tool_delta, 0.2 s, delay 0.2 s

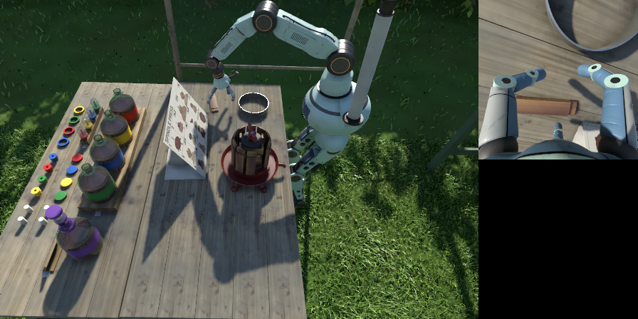R -39 1112 1304, 27 96 3, -20 8 -98, 107, tips 0 -31 146, 37 21 147, -95 55 129. Base. Camera 1165, 2 79 61, 100 -3 0

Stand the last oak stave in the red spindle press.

R486535491502487428501t500500500i500500500m498501498 B500500500
